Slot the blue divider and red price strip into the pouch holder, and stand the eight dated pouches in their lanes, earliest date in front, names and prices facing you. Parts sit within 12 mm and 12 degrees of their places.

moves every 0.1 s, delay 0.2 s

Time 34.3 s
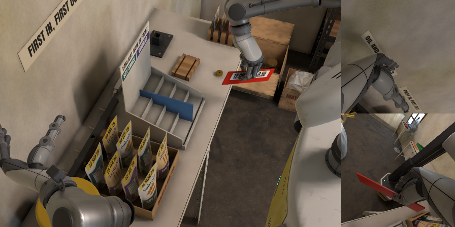C552 R559757489490599502560508420000t517542634i524557633m507556632r489559632e622678488 L432662368490498600597476509104t509510633i525388635m507387635r489387631e470722261

R467522485508485494500e455535505
R469522485509485495500e452522505
R469521486509484495500e451518503
R469522485509484495500e450518500
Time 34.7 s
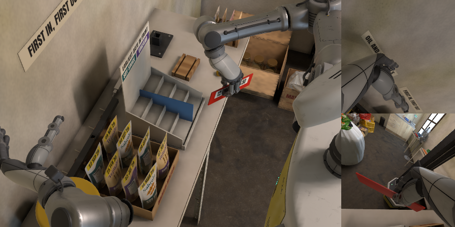C552 R544768484499599510577507437000t517542634i524557633m507556632r489559632e603694490 L432662368490498600597476509104t509510633i525388635m507387635r489387631e470722261

R469523485509485496500e450515498
R470524486509485497500e451514495
R477528489507488498500e459511494
R487535492505493499500e469513492
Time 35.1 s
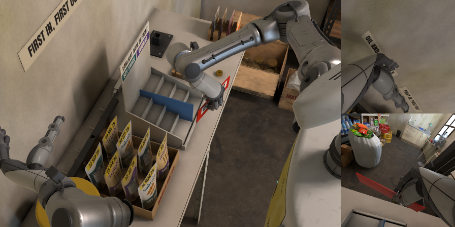C552 R530779479502597524590508458000t517542634i524557633m507556632r489559632e582701489 L432662368490498600597476509104t509510633i525388635m507387635r489387631e470722261

R495533495e482515492
R500525497501499500500
R503514499
hold
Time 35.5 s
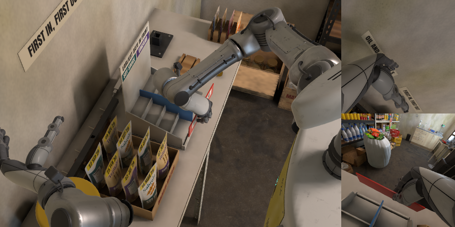C552 R524793476502595530594509467000t517542634i524557633m507556632r489559632e573706486 L432662368490498600597476509104t509510633i525388635m507387635r489387631e470722261

hold
hold
R496501500499498501500
R490504502498497502500
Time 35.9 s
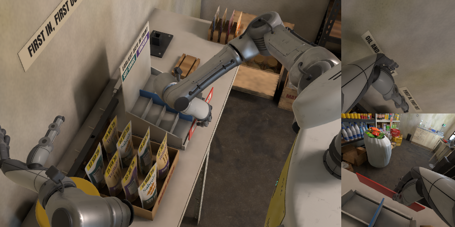C552 R525795476502595530594509467000t517542634i524557633m507556632r489559632e573707486 L432662368490498600597476509104t509510633i525388635m507387635r489387631e470722261

R488505503498496503500
R489505503498496503500
R494503502
hold
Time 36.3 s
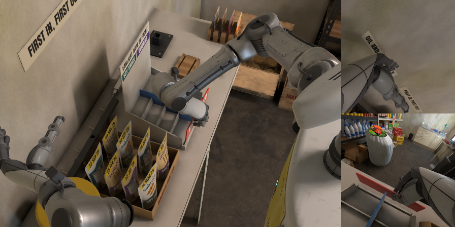C552 R521797478497596527595511472000t517542634i524557633m507556632r489559632e571708485 L432662368490498600597476509104t509510633i525388635m507387635r489387631e470722261

hold
hold
R501502499501499500500
R500506499502499500500
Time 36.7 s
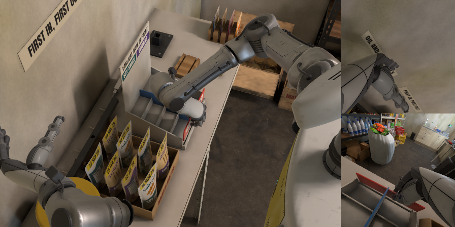C552 R519798478496596526595511473000t517542634i524557633m507556632r489559632e570708485 L432662368490498600597476509104t509510633i525388635m507387635r489387631e470722261

R500508499
R500508499
R500508499
R501507499
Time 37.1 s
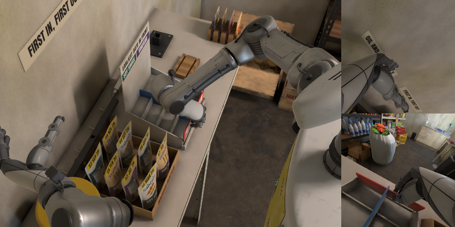C552 R519801478496596528596511474000t517542634i524557633m507556632r489559632e569710484 L432662368490498600597476509104t509510633i525388635m507387635r489387631e470722261

hold
R501500499
hold
hold
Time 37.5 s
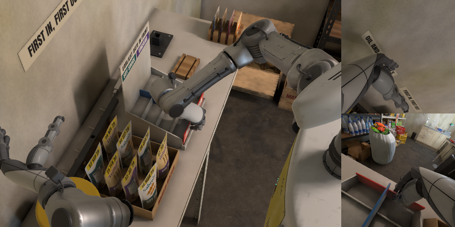C552 R519804478496596528596512474000t517542634i524557633m507556632r489559632e569712483 L432662368490498600597476509104t509510633i525388635m507387635r489387631e470722261

R500500499502500500500
R500501500503501500500
R500504499503501500500
R500506498504500499500
R500507497504500499500
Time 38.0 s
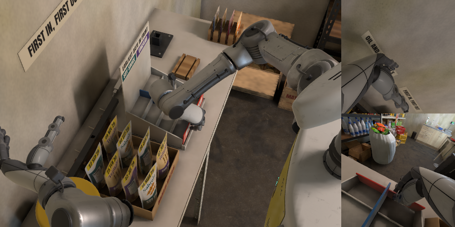C552 R519805478496595531596512473000t517542634i524557633m507556632r489559632e568713482 L432662368490498600597476509104t509510633i525388635m507387635r489387631e470722261

R500507498503500499500
R501507498
R501505498501500500500
R501502498
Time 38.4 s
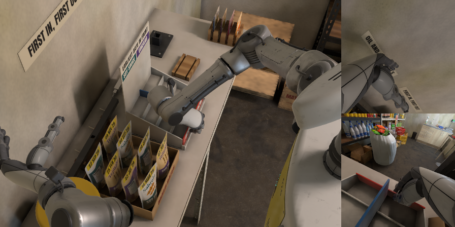C552 R519808478498594535596512474000t517542634i524557633m507556632r489559632e566716480 L432662368490498600597476509104t509510633i525388635m507387635r489387631e470722261

R501500498501500500500
hold
R500500499
Rt501504499i499494497m499498499
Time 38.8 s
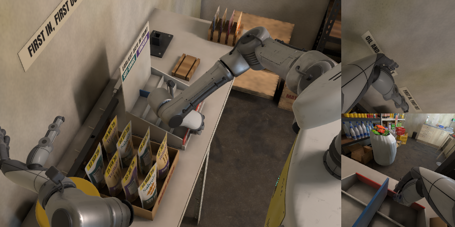C552 R519809478498593536596512474000t517542634i524557633m507556632r489559632e566716480 L432662368491498600597476509104t509510633i525388635m507387635r489387631e470722261

Rt500501500i500498499m500499500
Rt500500499i500501500m501500500
Rt500501499m501501500r500501500
Rt500501499i500501500m500501500r500502500
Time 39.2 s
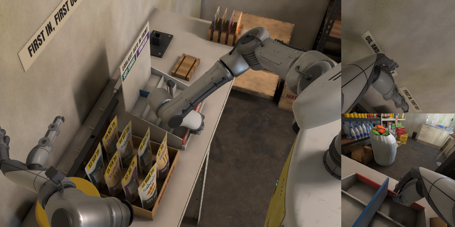C552 R519809478498593536596512474001t517540635i524557633m507557633r489559632e566716480 L432662368491498600597476509104t509510633i525388635m507387635r489387631e470722261

Rt500500499i500501500m500501500
Rt500498500i500503500m500503500r500504500
Rt499494500i500508501m500507501r500507500
Rt499494500i501509502m499508502
Rt499496500m499505502
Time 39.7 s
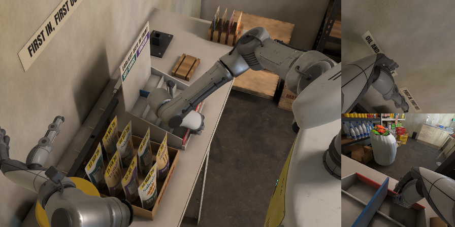C552 R519809478498593536596512474005t517539634i524560633m507559633r489563632e566716480 L432662368490498600597476509104t509510633i525388635m507387635r489387631e470722261

Rt500499500i501502501m499502501r500501500
Rm500501501
Ri500499500
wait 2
R501488499t499496500i500504501m500504500r500504500
R501475499t499493500i500508501m500508500r500507500
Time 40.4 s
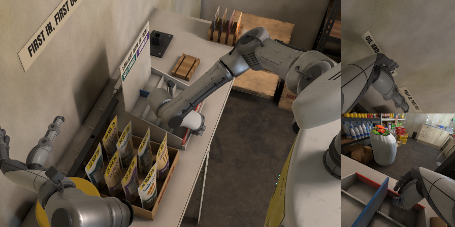C552 R519809478498593536596512474017t516534634i525567635m507567635r489568632e566716480 L432662368490498600597476509104t509510633i525388635m507387635r489387631e470722261

R501459500t498490500i500510500m500511500r500510500
R500447499t498489500i500511500m500511500r500511500e501467516
R498440497499505500500t499491500i500509500m500509500r500509500e496454518
R497440495497511501500e493451516
